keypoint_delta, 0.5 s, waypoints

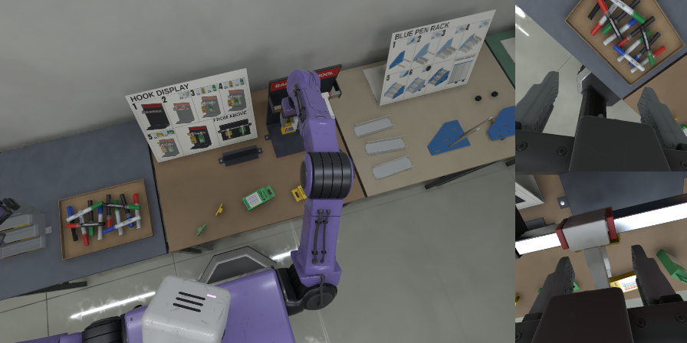R 128 889 468, 0 100 1, 97 0 23, 68. L -618 739 86, 0 100 0, 63 0 77, 94. Base. Camera 1919, 0 95 30, 100 0 0

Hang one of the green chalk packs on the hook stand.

R559461382496499561503499439 L500500498500499501500500501 B500500500
